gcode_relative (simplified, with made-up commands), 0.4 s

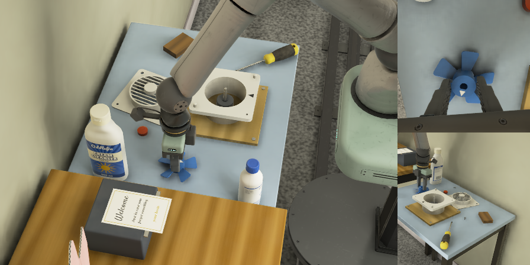R 508 250 768, 0 0 -100, 9 -100 0, 38. Camera 278 1111 1932, 13 -63 -77, -98 -20 0

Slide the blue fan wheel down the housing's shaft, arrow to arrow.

G91 G1 X0.0 Y-0.1 Z7.0 A0.0 B0.0 C0.0 S0.0
